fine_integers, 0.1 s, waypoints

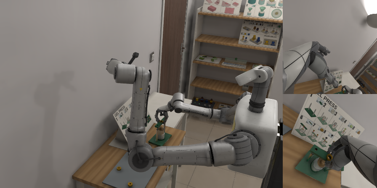R 638 -460 158, 0 0 -100, 99 -14 0, 23, tips 15 31 134, 25 71 135, 7 71 135, -11 47 60. L 652 108 767, -4 -89 -45, -98 13 -16, 104, tips 9 10 133, 25 -112 135, 7 -113 135, -11 -113 131. Base. Camera 101 1242 1252, 34 -83 -44, -92 -39 3
63755,-46039,15826,-23713,-20543,9,2321,1542,3124,13366,2543,7056,13533,674,7075,13479,-1064,4699,6019,65154,10831,76730,13781,-17272,10197,10370,877,989,13310,2491,-11247,13484,650,-11255,13531,-1137,-11326,13128,0,0,0

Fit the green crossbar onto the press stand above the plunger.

63785,-45960,14769,-23710,-20640,13,955,1444,4531,12965,2435,6202,13300,680,6478,13257,-1062,4629,6052,65138,10894,76743,13772,-17272,10214,10370,877,987,13311,2492,-11248,13484,650,-11252,13532,-1137,-11325,13128,4,3,0
